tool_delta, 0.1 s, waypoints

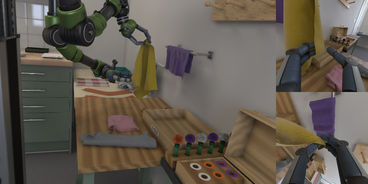R 54 60 1128, 87 48 10, 47 -87 11, 0, tips 0 -4 146, 12 5 148, -12 4 147. L -10 257 1103, 87 0 -49, -49 0 -87, 25, tips 0 21 145, 12 -21 146, -12 -21 146. Camera 455, 3 28 96, 99 -10 0

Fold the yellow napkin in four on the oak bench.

R499500500t500519490i500484492m500485493 L500500500501501500499t500499500i500501500m500500500
